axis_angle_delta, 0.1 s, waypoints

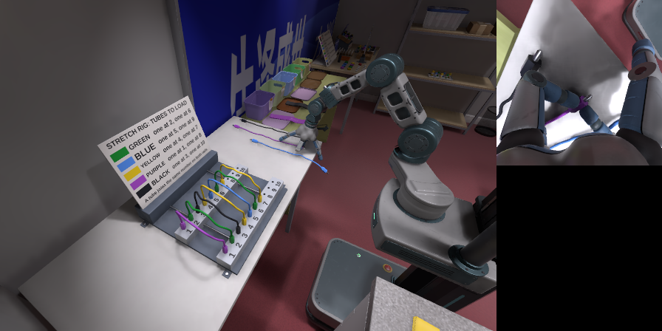R 556 -242 793, 16 0 -99, 2 100 0, 8, tips 0 -13 128, 114 0 146, 0 14 128, -114 0 146. Base. Camera 326 731 1515, 37 -66 -66, -87 -49 1

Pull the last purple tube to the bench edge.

position: 0.0 0.0 1.0; rotation: 0.61 -0.41 0.68 0.8; gripper: 0.0; thumb: 0.0 0.4 -0.4; index: -0.9 0.0 0.6; middle: 0.0 -0.7 -0.5; ring: 0.8 0.0 0.6
base: 0.0 0.0 0.0
